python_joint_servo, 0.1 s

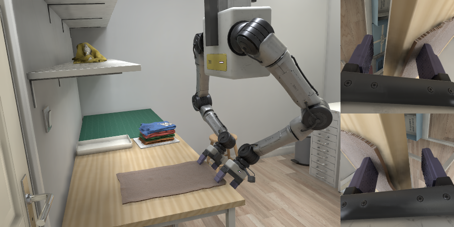R joints -5 30 -91 96 -53 -76 20, 113 -113 -13, 71 0 -70, -70 0 -71, 72. L joints -41 12 -36 96 -76 -36 -3, 113 103 -13, 71 0 -70, 70 -1 71, 71. Torso joints 528. Base. Camera 608 1152 576, -24 -95 -22, -96 26 -6
right.servo_j([-0.091, 0.530, -1.585, 1.681, -0.927, -1.324, 0.341])
right.gripper.move(0.072)
left.servo_j([-0.719, 0.203, -0.628, 1.671, -1.334, -0.631, -0.052])
left.gripper.move(0.071)
torso.move(0.528)
base.move(0.000, 0.000, 0.000)

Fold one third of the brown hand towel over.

right.servo_j([-0.101, 0.527, -1.589, 1.673, -0.936, -1.325, 0.349])
left.servo_j([-0.725, 0.204, -0.631, 1.661, -1.348, -0.631, -0.037])
left.gripper.move(0.070)
